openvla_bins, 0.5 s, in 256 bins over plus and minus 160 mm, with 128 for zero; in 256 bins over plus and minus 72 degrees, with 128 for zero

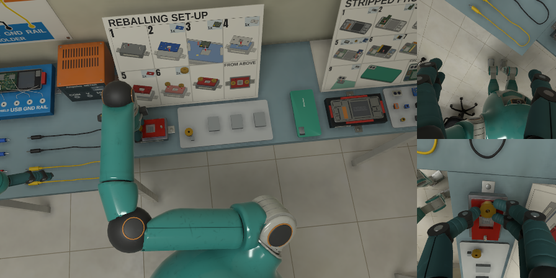R -210 -34 982, -1 28 96, -22 -94 27, 17, tips 0 -18 145, 12 18 147, -12 15 147. L -415 123 706, 0 28 96, 81 -56 16, 126, tips 0 75 145, 12 -74 147, -12 -74 147. Base. Camera 987, 0 -28 -96

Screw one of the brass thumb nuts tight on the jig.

130 127 128 129 103 40 61 128 123 128 128 132 128 128 135 128 128 128 128 128 128 128 255 128 128 128 128 128 128 128 128 128 128 128 128
